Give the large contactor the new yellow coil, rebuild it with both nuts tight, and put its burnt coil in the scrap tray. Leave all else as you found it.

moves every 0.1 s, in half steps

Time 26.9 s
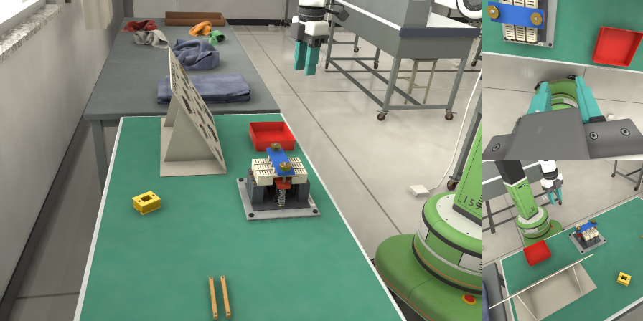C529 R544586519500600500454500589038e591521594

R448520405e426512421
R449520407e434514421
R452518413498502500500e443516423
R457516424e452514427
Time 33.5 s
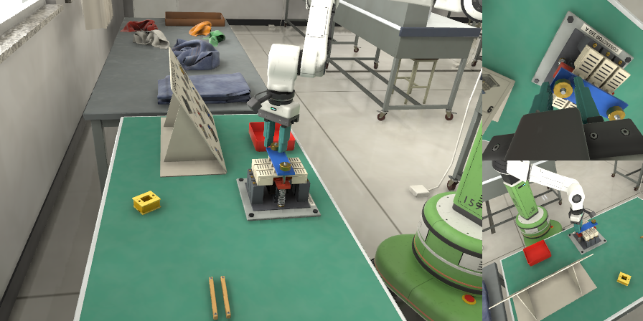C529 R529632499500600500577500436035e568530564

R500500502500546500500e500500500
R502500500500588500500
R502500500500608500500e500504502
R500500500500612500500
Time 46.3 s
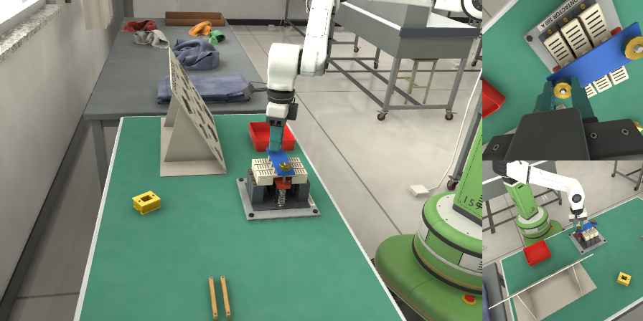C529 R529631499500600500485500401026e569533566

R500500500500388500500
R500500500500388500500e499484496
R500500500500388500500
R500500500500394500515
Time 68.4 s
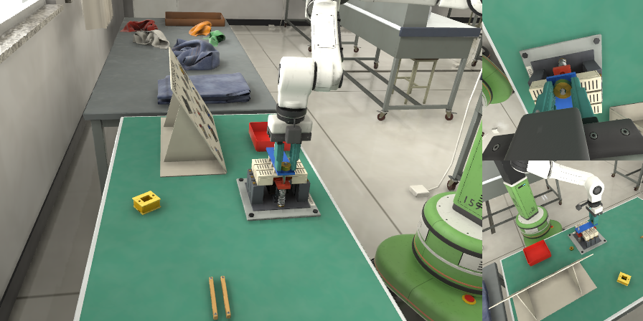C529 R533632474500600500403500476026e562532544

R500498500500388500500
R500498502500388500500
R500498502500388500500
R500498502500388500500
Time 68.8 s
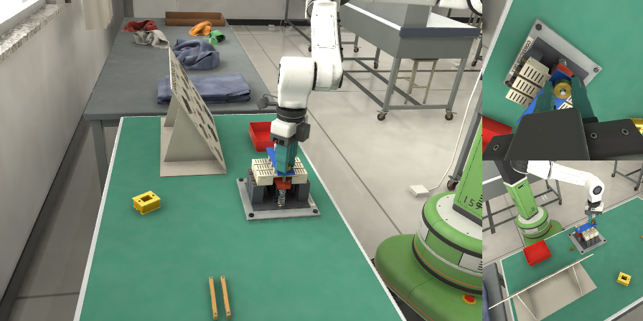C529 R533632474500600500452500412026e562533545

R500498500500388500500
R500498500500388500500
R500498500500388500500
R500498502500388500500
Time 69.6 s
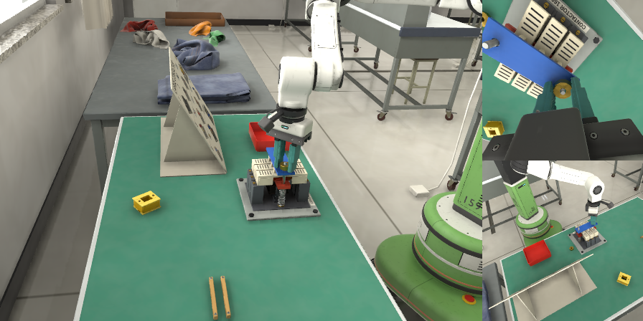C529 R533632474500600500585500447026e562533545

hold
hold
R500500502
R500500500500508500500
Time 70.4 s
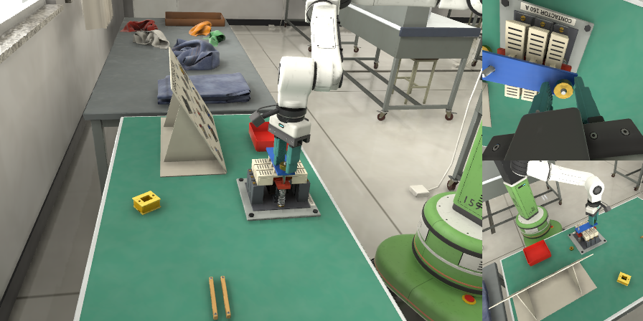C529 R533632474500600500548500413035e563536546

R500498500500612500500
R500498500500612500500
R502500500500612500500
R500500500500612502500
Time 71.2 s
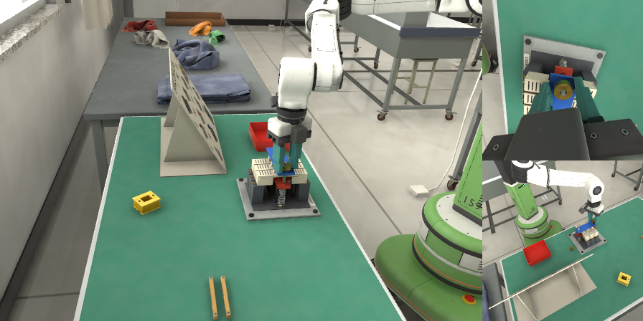C529 R534633474501600500410500457035e563539547

R498492500500616502500
R502498501500614500500
R500500500500612500500
R500500500498612500500
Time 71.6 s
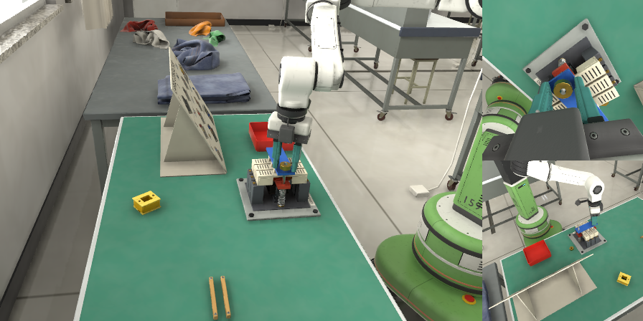C529 R533632474500600500408500539035e563536546

R500500500498612500500
R502500501500612500500
R500498500500612500500
R500500500500610500500
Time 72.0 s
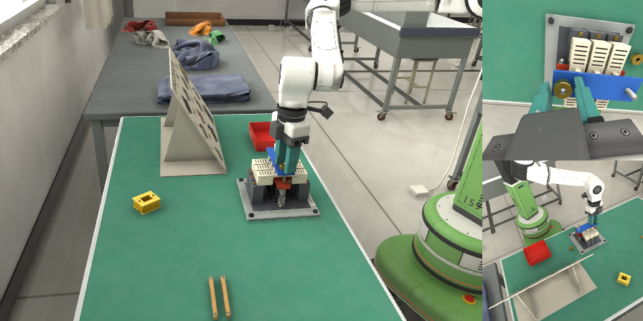C529 R533632474500600500466500594035e563542548

R500500500498612500500
R500500500500612500500e487408462
R500498500500612500500e484396459
R494492501500614502500e494454485
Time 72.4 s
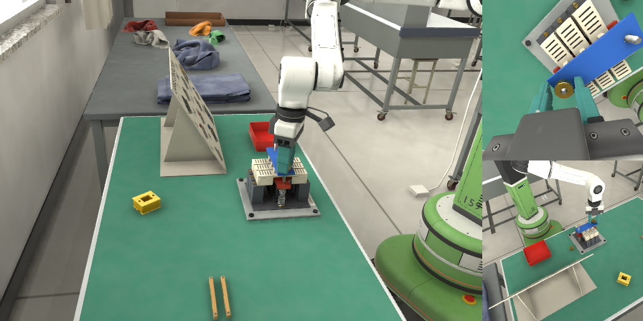C529 R533631473499600501545500589035e562531544

R503504503498612499500e499508506
R500498500498604500500
R500498500500566500500
R500498500500524500500
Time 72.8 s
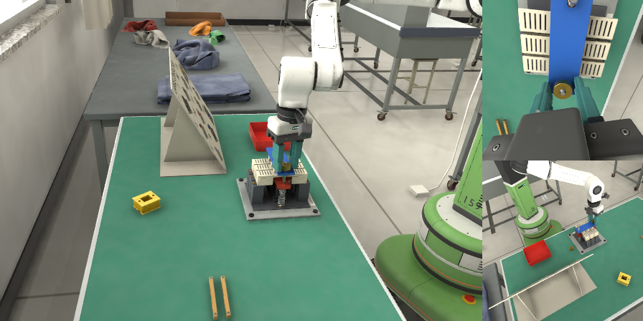C529 R533632474500600500592500539035e562533545

R500498500500504500500
R502500500500500500465
R500500500
hold
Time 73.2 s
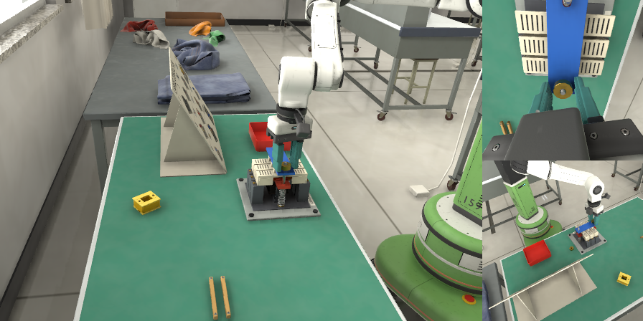C529 R533632474500600500593500537032e562533545

hold
hold
hold
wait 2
R500498500500454500500e499490496
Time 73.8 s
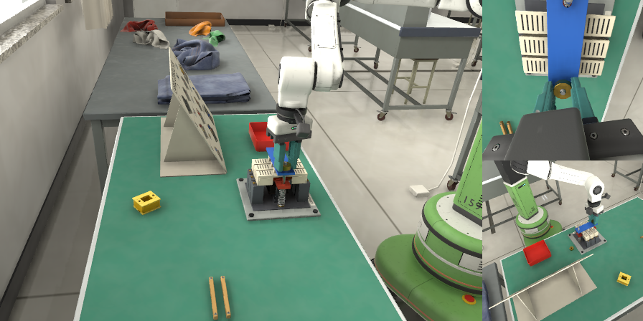C529 R533632474500600500591500541027e562533545

R500498500500408500500
R500498500500390500500e499490496
R500498500500388500500
R500498500500388500500
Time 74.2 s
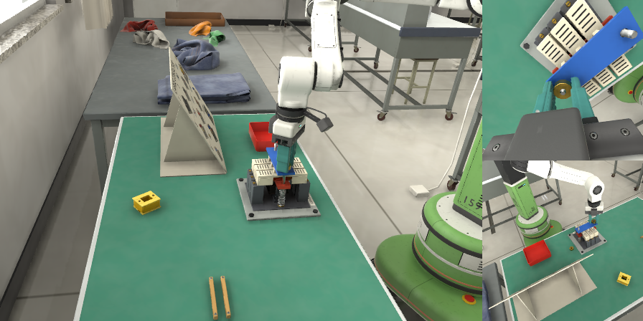C529 R533632474500600500534500594027e562532544

R500498500500388500500e501488496
R500498500500388500500
R500498500500388500500e500492498
R500498500500388500500
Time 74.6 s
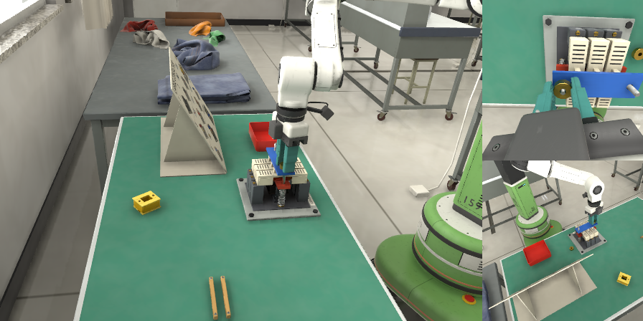C529 R533632474500600500454500589027e562531544

R500498500500388500500e501492496
R500498500500388500500
R500498502500388500500e499494496
R500498502500388500500
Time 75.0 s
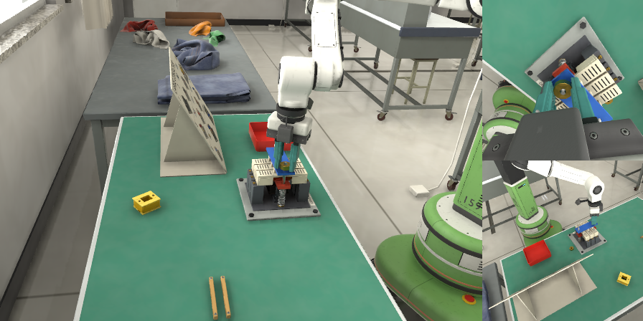C529 R533632474500600500404500527027e562530543

R500498502500388500500e499494494
R500498502500388500500
R500498502500388500500e499496496
R500498502500388500500
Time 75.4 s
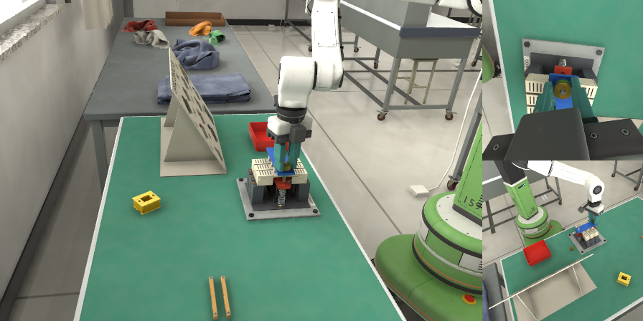C529 R533632474500600500415500447027e562529542

R500498500500388500500e499496494
R500498500500388502500
R500498500500388502500e501494498
R498498500500388500500
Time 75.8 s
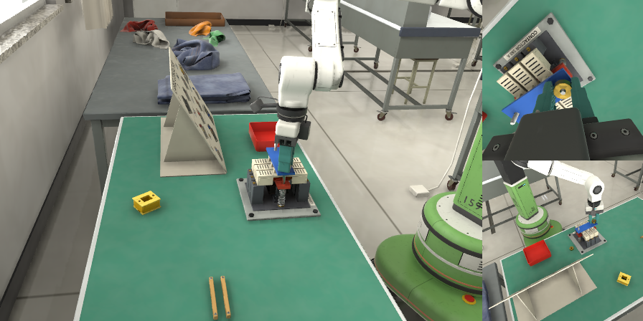C529 R533632474500600500481500402027e562528542

R498498500500388500500e499498496
R498498500500388500500
R500498500500388500500e499496494
R500498500500388500500
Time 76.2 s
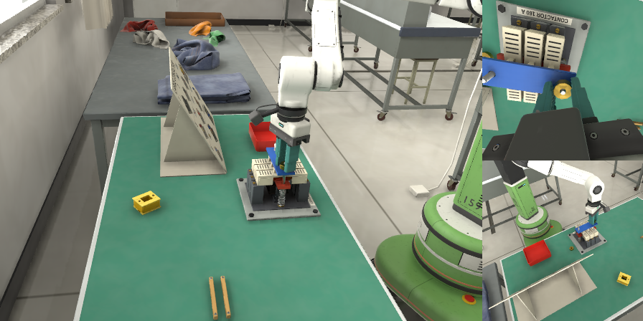C529 R533632474500600500559500419027e562528542

R500498500500394500515e499496496
R500498500500434500509
R500498500500476500500
hold
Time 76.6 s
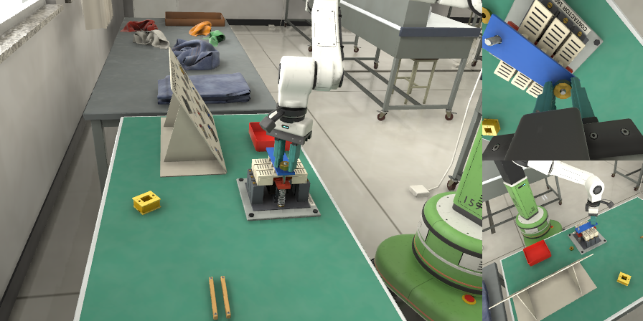C529 R533631474500600500586500449030e562527542

hold
R500500500500500500500
R500500500500508500500
R500500500500546500500
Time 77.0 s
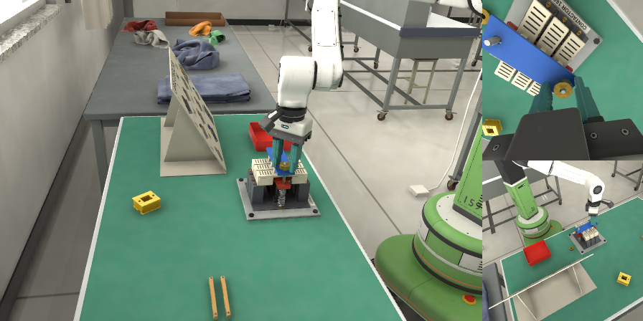C529 R533631474500600500583500444036e562527541

R500500502500586500500e500500500
R502500501500608500500
R502498500500612500500e500500498
R500498500500612500500
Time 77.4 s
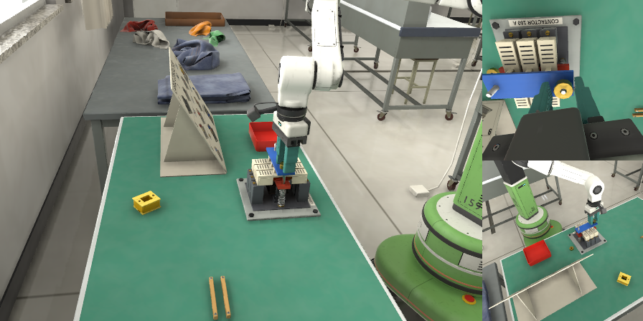C529 R533631474500600500519500402036e562528542

R500500500500612500500e500502500
R500500500500612500500
R502498500500612502500e500500500
R500498500500612502500e500500502
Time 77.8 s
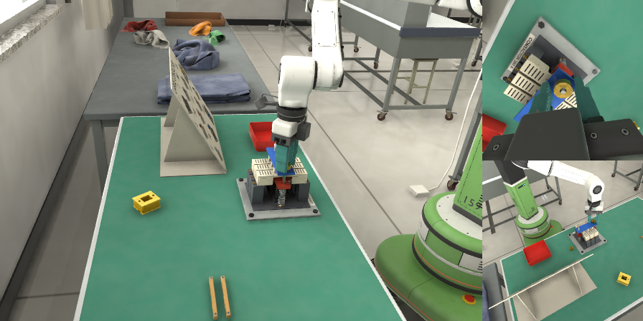C529 R533631474500600500441500419036e562528542

R500500500500612500500e500502502
R500500500498612500500e500500502
R502500500500612500500
R500498500500612500500e500500500
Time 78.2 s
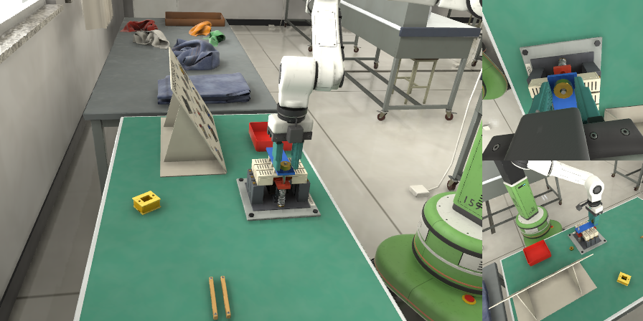C529 R533631474500600500401500489036e562529543

R500498500500612500500
R500500500500612500500e500502502
R500502500500612500500
R500500500500610500500e500502500
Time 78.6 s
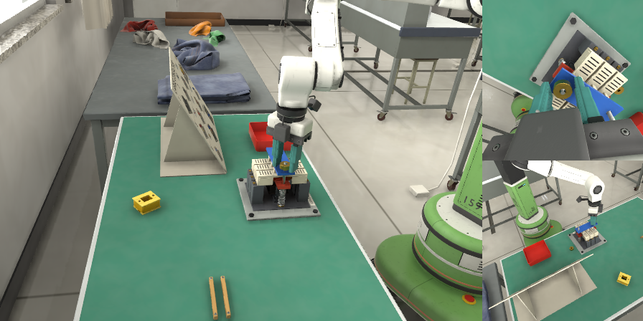C529 R533632474500600500424500565036e562529543

R500498500498612500500
R500498500498612500500e501500504
R502500501500612500500
R500500500500612500500
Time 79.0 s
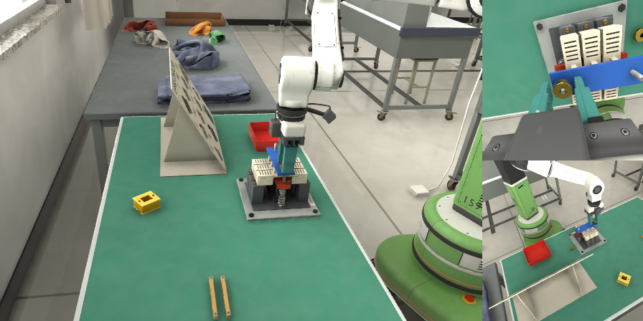C529 R533631474500600500496500600036e562530543

R500500500500612500500e501504506
R500498500500612500500
R502498500500612500500e500502502
R500500502498612500500
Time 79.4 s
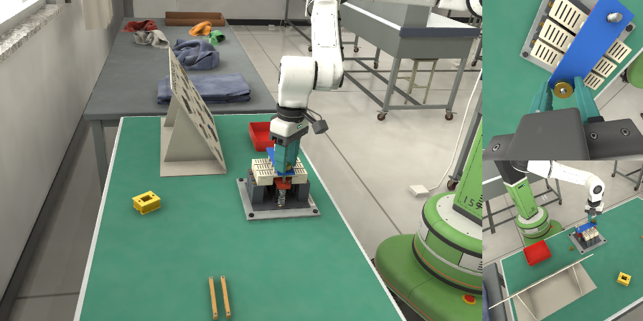C529 R533631474500600500571500571036e562531544

R500500502500604500500e499506504
R500500500500566500500
hold
R500500500500504500500
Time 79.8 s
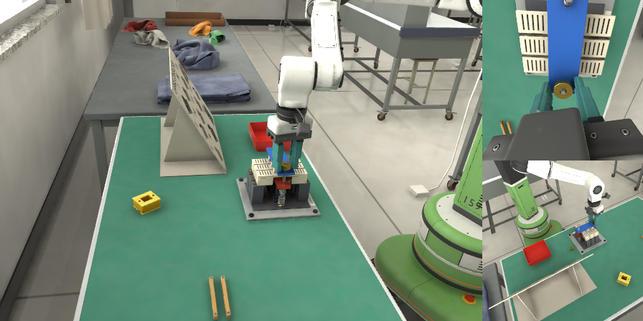C529 R533632474500600500593500538036e562532545

R500498500500500500465
hold
hold
hold
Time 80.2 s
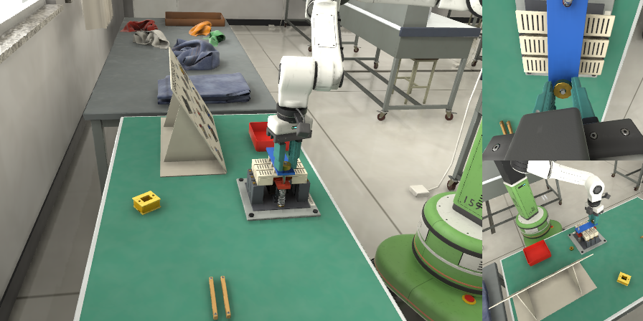C529 R533631474500600500593500538027e562532545

hold
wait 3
R500500500500454500500e500494498
R500500500500408500500
R500500500500390500500e500492498
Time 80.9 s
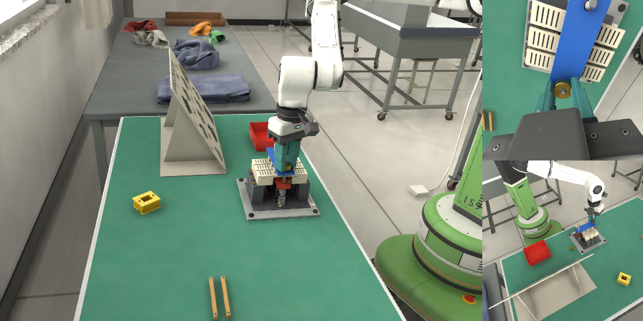C529 R533631474500600500576500565026e562532544

R500500500500388500500
R500500500500388500500
R500500500500388500500
R500500500500388500500
